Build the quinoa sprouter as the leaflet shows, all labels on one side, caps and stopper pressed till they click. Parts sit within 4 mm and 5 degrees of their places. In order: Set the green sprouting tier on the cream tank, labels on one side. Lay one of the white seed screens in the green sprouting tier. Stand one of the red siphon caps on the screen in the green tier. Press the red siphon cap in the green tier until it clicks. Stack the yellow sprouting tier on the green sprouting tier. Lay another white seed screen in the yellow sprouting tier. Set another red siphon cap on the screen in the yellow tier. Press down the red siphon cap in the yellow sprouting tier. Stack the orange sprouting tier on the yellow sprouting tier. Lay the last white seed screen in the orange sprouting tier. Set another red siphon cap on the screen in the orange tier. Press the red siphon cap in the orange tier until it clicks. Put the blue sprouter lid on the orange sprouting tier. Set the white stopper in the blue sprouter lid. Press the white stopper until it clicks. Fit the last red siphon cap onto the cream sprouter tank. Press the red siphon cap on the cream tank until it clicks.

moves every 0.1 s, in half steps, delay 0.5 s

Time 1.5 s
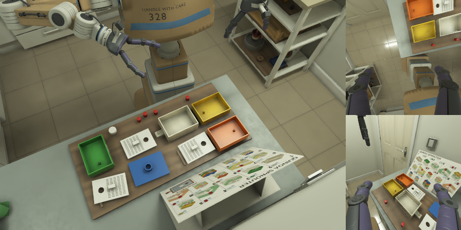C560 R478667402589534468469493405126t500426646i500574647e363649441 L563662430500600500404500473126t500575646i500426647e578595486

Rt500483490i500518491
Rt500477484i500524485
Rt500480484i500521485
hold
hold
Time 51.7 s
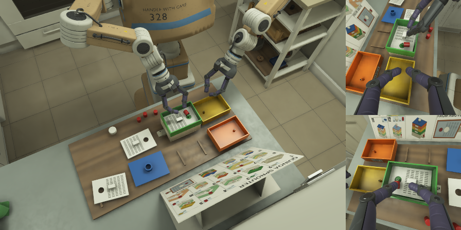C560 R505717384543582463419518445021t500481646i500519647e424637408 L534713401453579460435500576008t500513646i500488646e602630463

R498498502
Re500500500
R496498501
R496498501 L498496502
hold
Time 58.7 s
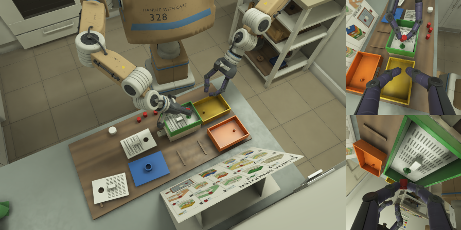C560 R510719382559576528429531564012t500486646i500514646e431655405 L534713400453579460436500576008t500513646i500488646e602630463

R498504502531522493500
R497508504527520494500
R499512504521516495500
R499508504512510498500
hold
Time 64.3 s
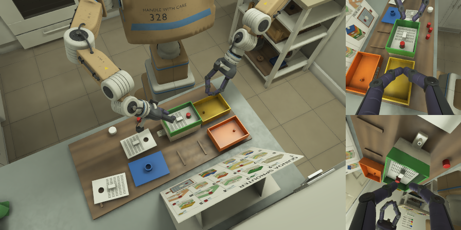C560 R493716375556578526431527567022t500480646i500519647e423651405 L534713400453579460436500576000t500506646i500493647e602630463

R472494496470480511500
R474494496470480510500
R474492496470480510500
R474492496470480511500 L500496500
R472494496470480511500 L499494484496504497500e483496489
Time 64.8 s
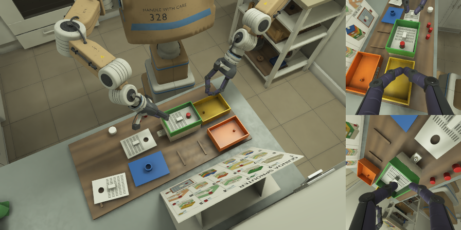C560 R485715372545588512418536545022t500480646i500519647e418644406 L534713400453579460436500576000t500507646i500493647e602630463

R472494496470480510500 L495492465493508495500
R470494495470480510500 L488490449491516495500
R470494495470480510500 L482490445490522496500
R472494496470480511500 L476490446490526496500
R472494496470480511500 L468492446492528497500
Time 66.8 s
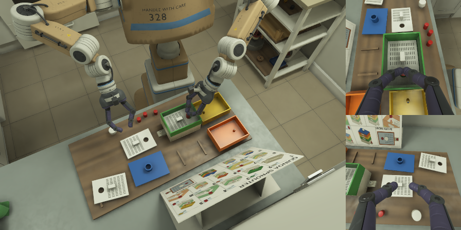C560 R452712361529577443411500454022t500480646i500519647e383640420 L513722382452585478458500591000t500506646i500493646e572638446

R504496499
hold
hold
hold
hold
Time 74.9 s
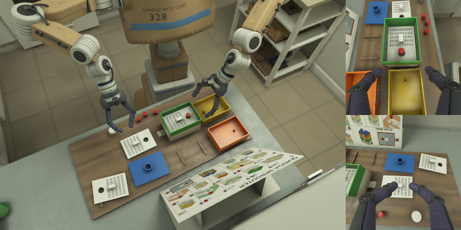C560 R453712361530577443411500454022t500480646i500519647e384640420 L528721391452585476456500590099t500559646i500443647e585634451

hold
hold
L502516502
L502532502e488520486
L502532502
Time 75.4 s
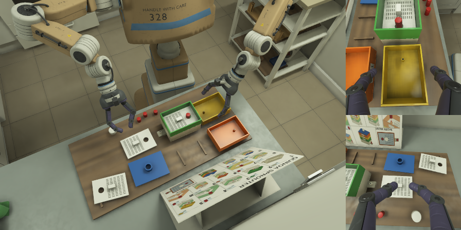C560 R452712360529577443411500454022t500480646i500519647e383640420 L539731398453585476455500589113t500565646i500436647e594636455

L500518502500500500500
L501510504
hold
hold
hold
Lt500488500i500512500
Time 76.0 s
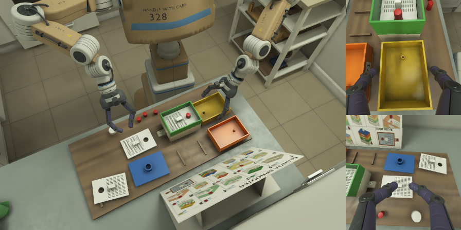C560 R452712360529577443411500454022t500480646i500519647e384640420 L539736397453585476455500589113t500565646i500436647e593639453

hold
Lt500490500i500511500
Lt500499500i500501500
Lt500495501i500516501
Lt500483501i500533499
Lt500474500i500544495
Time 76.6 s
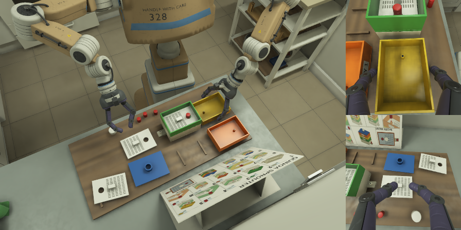C560 R452712360529577443411500454022t500480646i500519647e383640420 L539738398453585476455500589108t500563646i500438647e593640453

Lt500472500i500540495
L500482502t500468498i500543493
L500458502
L500430502
L501412504t500470498
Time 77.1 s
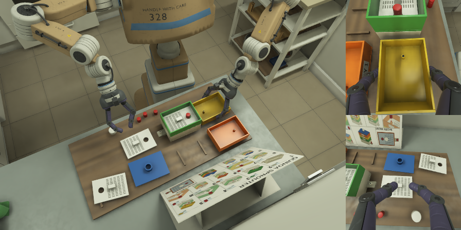C560 R452712360529577443411500454022t500480646i500519647e383640420 L539738398453585476455500589094t500558646i500446647e593640453

L500400502504502499500
L494392501510506498500
L476398488514508498500
L448418468514508498500
L427446448512506498500
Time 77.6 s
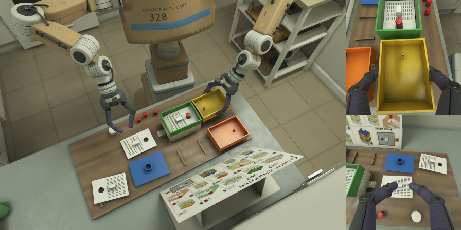C560 R452712360529577443411500454022t500480646i500519647e383640420 L539728397453585476455500589093t500557646i500447647e593635455

L415464436508502499500
L413482436504496503500
L415496438497494504500
L426512458490494502500
L444534485482496501500
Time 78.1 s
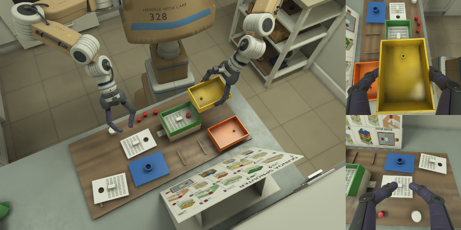C560 R452712361529577443411500454022t500480646i500519647e384640420 L532705393453587487459492591093t500557646i500447647e586623458

L461546504479498503500
L478548513486500502500
L490536511492500501500
hold
hold
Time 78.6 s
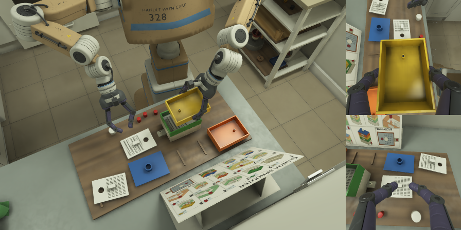C560 R452712360529577443411500454022t500480646i500519647e384640420 L510704378453587485457492590093t500557646i500447647e564632447

hold
hold
L504504503498502502500
L506514501
L506516501
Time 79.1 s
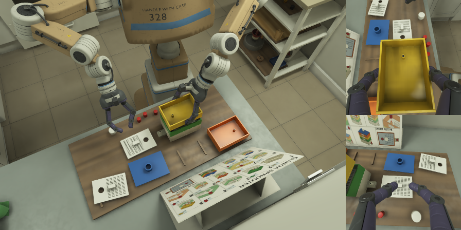C560 R452712360529577443411500454022t500480646i500519647e384640420 L506713379453585478457499590093t500557646i500447647e564635446

L504510501
L501508504
L501506504
L501504504
L502502502
hold
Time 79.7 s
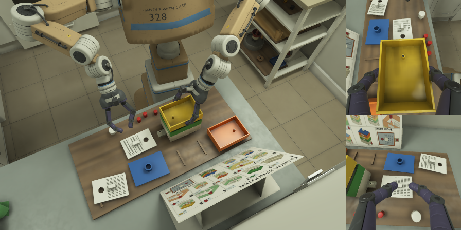C560 R452712360529577443411500454022t500480646i500519647e384640420 L506716379452585478458500591093t500557646i500447647e564636446

hold
R498504488t500494500i500506500 L501500504t500477500i500534497
R492510470498502500500 Lt500492501i500512501
R488514460498506500500 Lt500501500i500499500
R487514455498506500500 Lt500503500i500497500
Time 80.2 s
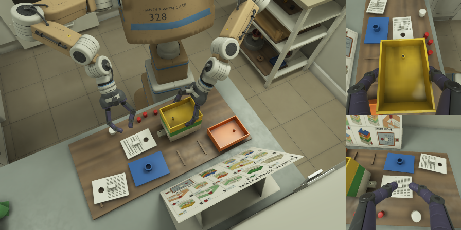C560 R452712360529577443411500454022t500480646i500519647e384640420 L506718378452585477458500591093t500557646i500447647e564638445

R487516451498506498500 Lt500505500i500496500
R486518449498508498500 Lt500508500i500491500
R484518445496510499500 L501496504t500506500
R485518443496510499500 L503490505t500502500i500495500
R485520443496510499500e529514480 L507468507
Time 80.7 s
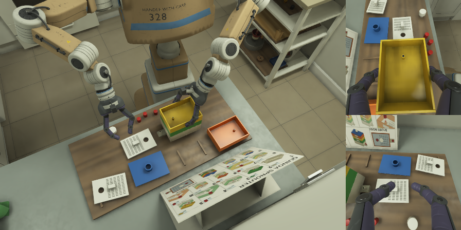C560 R450715354528577442410500456033t500475646i500525647e384642419 L506718378452585477458500591097t500558646i500445647e564638445

R485520443496510499500 L512442512
R484518445496510499500 L528426527t500499500
R484520447496510499500 L544422541
R488520448496508499500 L557420551
R489520452496508499500 L562422554
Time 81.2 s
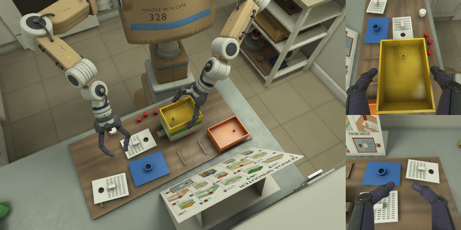C560 R446720338525575439407501463034t500474646i500525647e388646415 L506717379452585478458500591113t500566646i500436647e564638445

R488522458496506499500 L562424554
R488524462496506499500 L562424554
R491524468 L559426552
R494522475498504500500 L557430549
R496512489 L550442544
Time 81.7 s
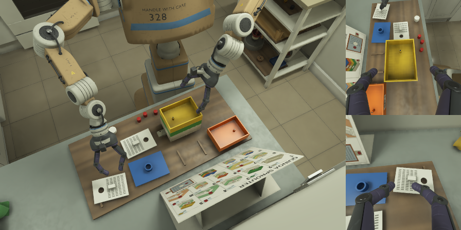C560 R442727323520574436404500470034t500474646i500525647e397651411 L516699387452584477457501590112t500565646i500436647e574623453

L542450539
L525468524
hold
L502498502
R502498502
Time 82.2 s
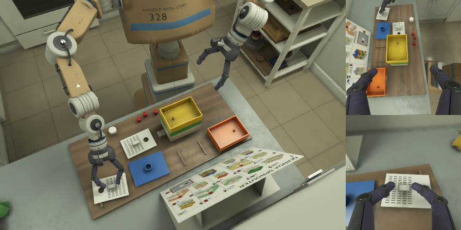C560 R439733314518573434403501474034t500474646i500525647e404658407 L531681400452584477457501590112t500565646i500436647e588610469

R502500502
R501512504
R501526504
R502528502
R502520502
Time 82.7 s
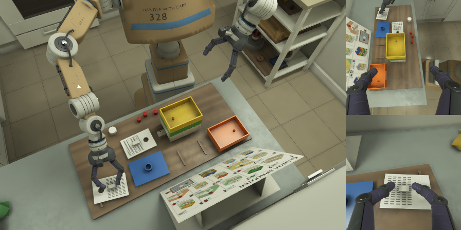C560 R439734314518573434403501475034t500474646i500525647e405659407 L535676403452585477458500591112t500565646i500436647e592607475

R499508504
hold
hold
hold
Rt500510500i500495500
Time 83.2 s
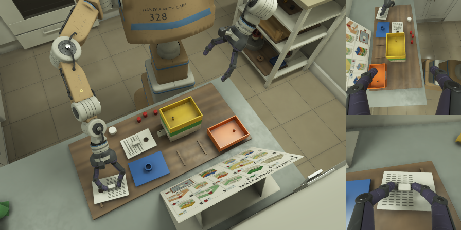C560 R440739313518573434403501475034t500474646i500525647e406662407 L535676403452585478458500591112t500565646i500436647e592607475

hold
R501498504t500505500i500495500
Rt500499500i500495500
Rt500504498i500494498
Rt500514495i500482493
Rt500523490i500471486
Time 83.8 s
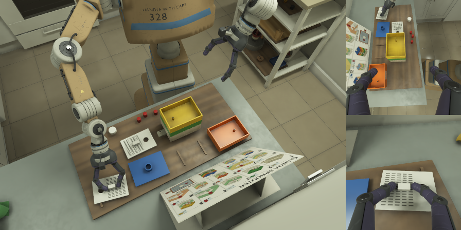C560 R439740313518573433403500475028t500479646i500524647e407663407 L535676403452585478458500591112t500565646i500436647e592607475

Rt500524489i500468484
R499484504
R499460504i500467484
R502432502t500520491i500471486
R501414504t500514495i500479492
R508402511t500511496i500483494
R521402523500498500500t500513495i500480493
R540414541500496502500t500516493i500477490
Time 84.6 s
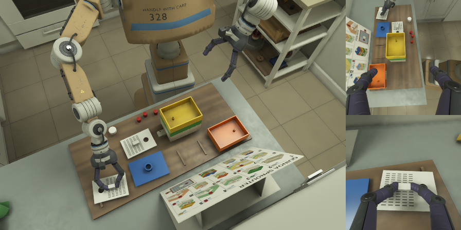C560 R439740314518573434403500475019t500484645i500520646e406663407 L535676403452585478458500591112t500565646i500436647e592607475

R558436558502496502500t500519491i500473488
R572458570502494500500t500521490i500470486
R577476577502494500500t500522489i500467484
R579486579500494500500
R581490579500492500500e529478496
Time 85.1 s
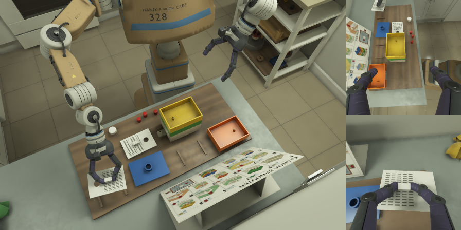C560 R441719315518572433403501474020t500483646i500520646e402650409 L535676403452585478458500591112t500565646i500436647e592607475

R581490579502492500500
R580492581502492500500
R579492579500492500500
R577492577500494500500t500519491i500470486
R577490577502494500500t500513495i500479492
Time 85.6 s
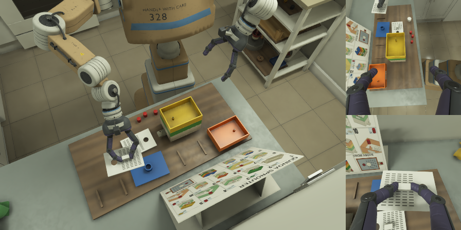C560 R458709333521572434405500470019t500484645i500520646e401641411 L535676403452585478458500591112t500565646i500436647e592607475

R579490579502494500500t500509497i500485495
R577490579500494500500t500511496i500483494
R573492574500494500500t500510497i500485495
R568496569t500510496
R561500562502496500500
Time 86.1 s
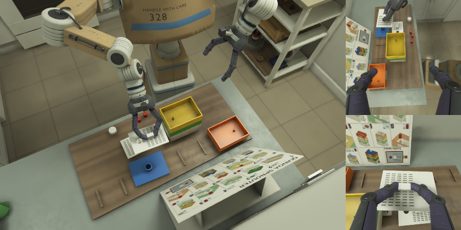C560 R479707353525572436407500463019t500484645i500520646e412636409 L535676403452585478458500591112t500565646i500436647e592607475

R549506552e563494512
R536514540500498500500
R522512526
R508506511
hold
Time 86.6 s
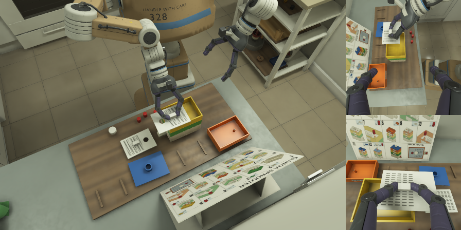C560 R499706372528573437409500459020t500483646i500520646e431632410 L535676403452585478458500591112t500565646i500436647e592607475

hold
hold
hold
hold
R495496503
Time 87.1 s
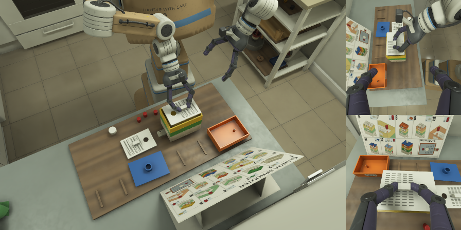C560 R507709380529573438409500458020t500483646i500520646e442631412 L535676403452585477458500591112t500565646i500436647e592607475

hold
hold
hold
R498502502
R498508500
R498512500
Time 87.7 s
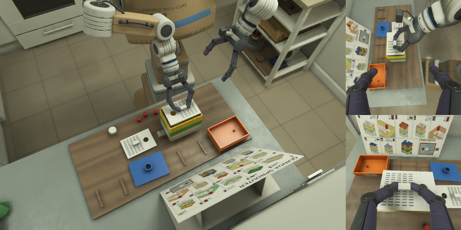C560 R507709380529573438409500457020t500483646i500520646e442632412 L535676403452585477458500591112t500565646i500436647e592607475

R498512502
R497512504
R497512504
R497514504
R497514504
R498516502498500500500
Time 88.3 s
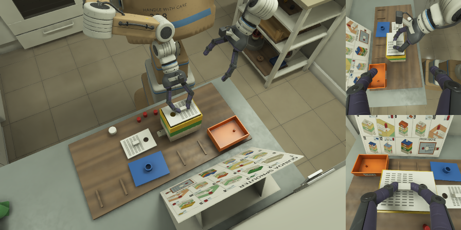C560 R507711380529573438409500458020t500483646i500520646e442633411 L535676403452585477458500591112t500565646i500436647e592607475

R500516502
R499516504
R499512504
R498508502
R498504502
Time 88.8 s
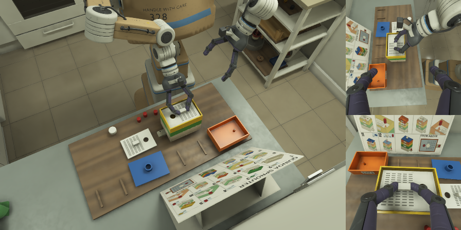C560 R507715380529573438409500457020t500483646i500520646e443636411 L535676403452585477458500591112t500565646i500436647e592607475

hold
hold
hold
Rt500505498i500492497
Rt500499500i500499500
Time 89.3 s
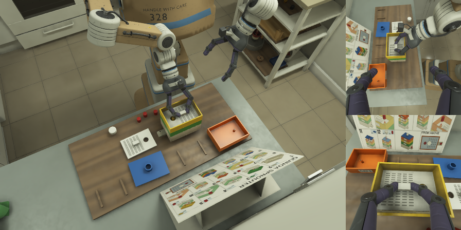C560 R507719380529572438409500457020t500483646i500520646e444639410 L535676403452585477458500591112t500565646i500436647e592607475

Rt500498500i500502500
Rt500497500i500503500
hold
Rt500499500
R495484503t500498500i500499500
R489458506t500498500
R468446513504508501500t500498500
R436454520510520502500e477438519
R419472526512530500500e482434526
R415482527514536500500e485440528
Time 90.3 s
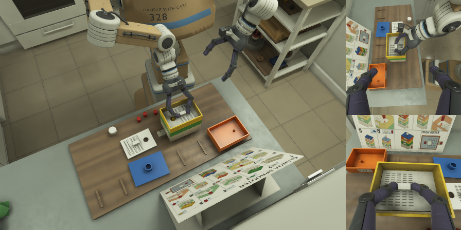C560 R507719380529572438409500457027t500479646i500524646e444639410 L535676403452585477458500591112t500565646i500436647e592607475

R421490524516538502500e488454524
R426492523518538503500e490458525
R428498523518538503500e489470519
R432506522516538502500e481488503
R434522520516538502500e487508492
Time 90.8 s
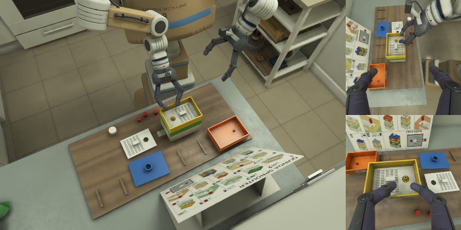C560 R493710384521576438404503471028t500477646i500522646e439626413 L535676403452585478458500591112t500565646i500436647e592607475

R443542517518538503500
R457564514516534502500
R476582508514530502500
R489586506510522502500
R497580504
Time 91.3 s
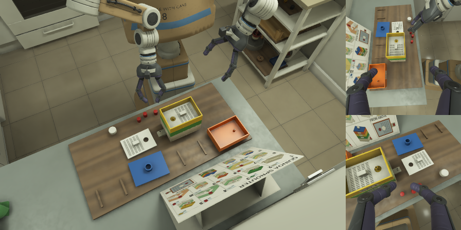C560 R474710390501584446400504504028t500477646i500522646e435617418 L535676403452585478458500591112t500565646i500436647e592607475

R499556504
R497524504
hold
hold
R500496502
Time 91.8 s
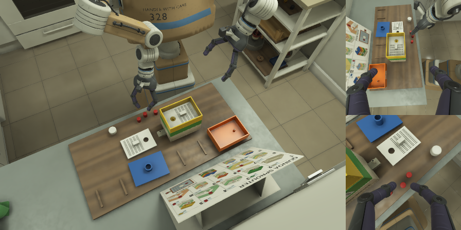C560 R466730392487590459405500530028t500477646i500522646e438629412 L535676403452585477458500591112t500565646i500436647e592607475

hold
hold
R500496500
hold
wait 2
R500514502
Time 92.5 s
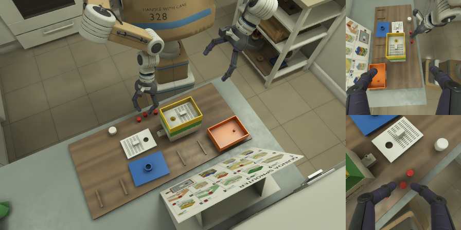C560 R466735392487590458405500530028t500477646i500522646e440635410 L535676403452585477458500591112t500565646i500436647e592607475

R502530502
R500530502
R500520502
R500510502
Re504502501
hold
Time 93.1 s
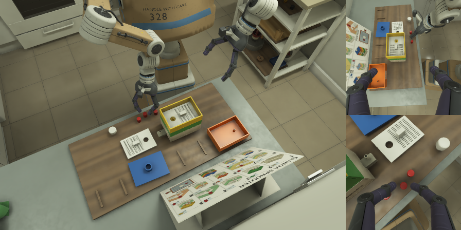C560 R467737392487590458405500530028t500477646i500522646e440636410 L535676403452585477458500591112t500565646i500436647e592607475

hold
Rt500506500i500495500
Rt500501500i500498500
Rt500506498i500491497
Rt500505500i500495500
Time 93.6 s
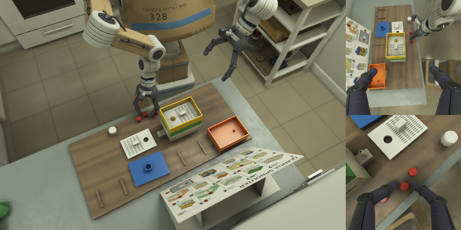C560 R467741392487590458405500530028t500477646i500522646e442640409 L535676403452585477458500591112t500565646i500436647e592607475

Rt500504501
Rt500498501i500503501
Rt500503498i500493497
Rt500509495i500485493
R498494502t500516494i500478491
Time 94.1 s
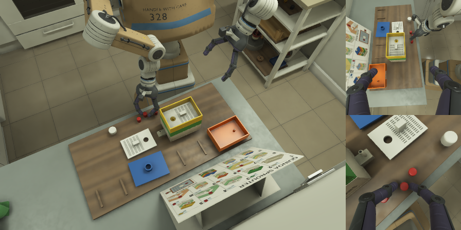C560 R467741392487590458405500530018t500482645i500517645e442639409 L535676403452585477458500591112t500565646i500436647e592607475

R498470502
R500444502
R500420502
R502406502500502500500
R509396497502504498500
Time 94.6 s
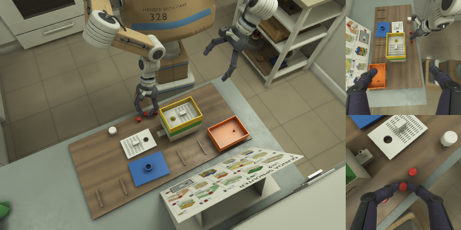C560 R467741392487590458405500530013t500484645i500514645e442639409 L535676403452585477458500591112t500565646i500436647e592607475

R524396492507504497500e482426540
R546406479510504498500e511434544
R568424468
R579464458499498504500
R584496452493496507500
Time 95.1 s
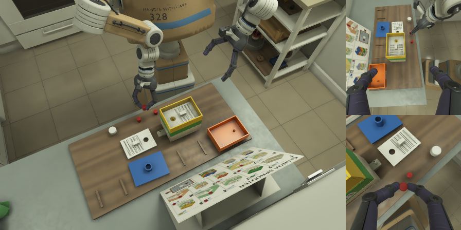C560 R467724392487590458405501530012t500485645i500514645e438628412 L535676403452585478458500591112t500565646i500436647e592607475

R578514455491496505500
R569514460492498499500
R551518472
R533522481496500497500
R518516491496498497500
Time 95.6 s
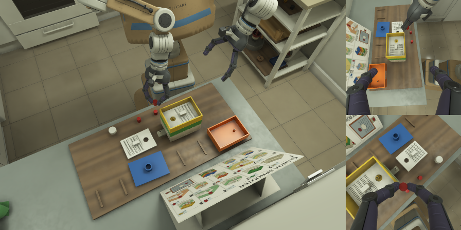C560 R482706384486592462405499532012t500485645i500514645e443616421 L535676403452585478458500591112t500565646i500436647e592607475

hold
R498500502
hold
hold
hold
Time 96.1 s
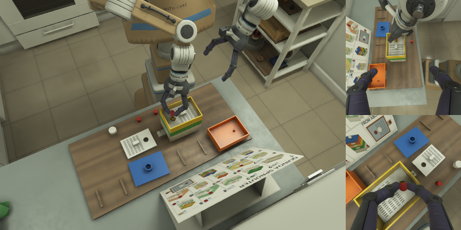C560 R497711375486590459405499531012t500485645i500514645e460625423 L535676403452585477458500591112t500565646i500436647e592607475

R496498501
R494500501
hold
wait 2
R495502503
R495508503
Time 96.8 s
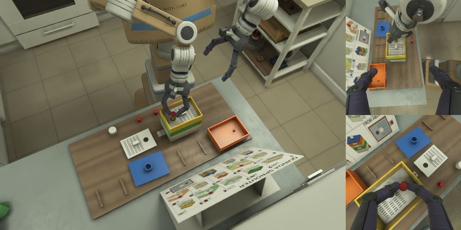C560 R498712375487590458405500530012t500485645i500514645e461626423 L535676403452585477458500591112t500565646i500436647e592607475

R495512503
R496512501
R498514502
R497516504
R497516504
R498514502
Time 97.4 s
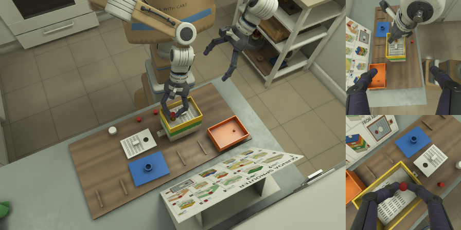C560 R497713375487590458405500530012t500485645i500514645e460627422 L535676403452585477458500591112t500565646i500436647e592607475

R498508502
hold
hold
Rt500507497i500490496
Rt500501500i500499500
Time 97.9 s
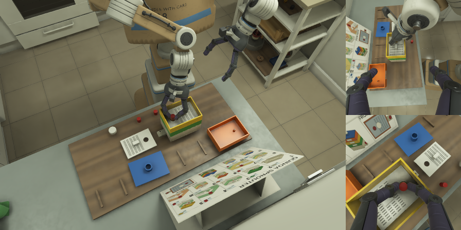C560 R497718375487590458405500530012t500485645i500514645e461629421 L535676403452585477458500591112t500565646i500436647e592607475

Rt500498500i500502500
Rt500497500i500503500
hold
hold
R498492502t500498500
